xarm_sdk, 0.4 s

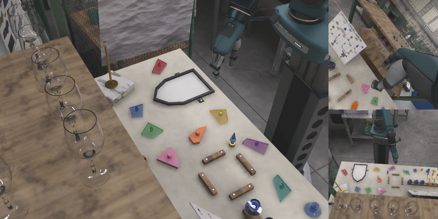R 557 253 498, 0 1 -100, 91 42 1, 39, tips 15 6 124, 15 77 125, 6 44 74. Camera 989 911 1151, -24 -64 -73, -93 37 -1
arm.set_servo_cartesian([556.6, 253.1, 498.5, 179.7, -0.4, 114.9])
arm.set_gripper_position(344)
arm.move_thumb(15.3, 6.3, 124.4)
arm.move_index(15.3, 76.7, 125.4)
arm.move_middle(5.9, 43.7, 74.2)

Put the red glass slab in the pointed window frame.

arm.set_servo_cartesian([552.0, 137.0, 437.5, 179.9, 0.0, 103.5])
arm.set_gripper_position(167)
arm.move_thumb(15.3, 25.6, 123.5)
arm.move_index(16.4, 59.7, 122.5)
arm.move_middle(5.9, 43.7, 72.2)
